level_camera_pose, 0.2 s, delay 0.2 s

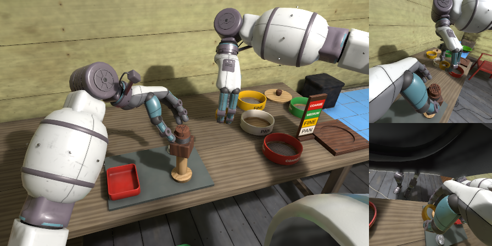R 136 423 659, 0 100 0, -19 0 -98, 49, tips 20 23 153, 30 91 155, 6 93 154. L -17 421 580, 58 79 -19, -31 0 -95, 75, tips 21 -10 153, 30 -105 155, 6 -106 155. Base. Camera 622, 1 58 82, 100 -1 0
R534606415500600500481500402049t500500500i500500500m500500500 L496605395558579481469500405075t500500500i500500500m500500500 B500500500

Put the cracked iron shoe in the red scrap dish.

R534605415500600500481500402034t503531493i500479495m501489497 L496599395533594489468500405075
